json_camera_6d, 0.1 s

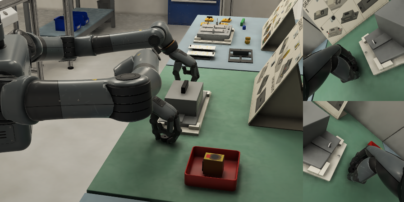R 41 104 1376, 1 91 41, 94 14 -33, 23, tips 16 26 124, 25 65 125, 6 65 125, -13 41 67. L 129 -67 1766, 1 92 40, -99 -3 10, 21, tips 16 -27 124, 25 -65 125, 6 -65 125, -13 -41 66. Base. Camera 666, -1 -92 -40
{"right": {"position": [0.041, 0.104, 1.376], "rotation": [0.353, -0.387, 0.852, 0.936, 0.137, -0.325], "gripper": 0.023, "thumb": [0.016, 0.026, 0.124], "index": [0.025, 0.065, 0.125], "middle": [0.006, 0.065, 0.125], "ring": [-0.013, 0.041, 0.067]}, "left": {"position": [0.129, -0.067, 1.766], "rotation": [-0.103, 0.401, -0.910, -0.995, -0.035, 0.097], "gripper": 0.021, "thumb": [0.016, -0.027, 0.124], "index": [0.025, -0.065, 0.125], "middle": [0.006, -0.065, 0.125], "ring": [-0.013, -0.041, 0.066]}, "base": [0.000, 0.000, 0.000]}

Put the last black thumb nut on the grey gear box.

{"right": {"position": [0.042, 0.107, 1.376], "rotation": [0.354, -0.383, 0.853, 0.935, 0.136, -0.327], "gripper": 0.000, "thumb": [0.018, 0.046, 0.118], "index": [0.024, 0.052, 0.122], "middle": [0.006, 0.054, 0.121], "ring": [-0.013, 0.041, 0.064]}, "left": {"position": [0.130, -0.066, 1.766], "rotation": [-0.103, 0.401, -0.910, -0.995, -0.036, 0.097], "gripper": 0.013, "thumb": [0.017, -0.035, 0.122], "index": [0.025, -0.059, 0.124], "middle": [0.006, -0.059, 0.123], "ring": [-0.013, -0.041, 0.065]}, "base": [0.000, 0.000, -0.001]}
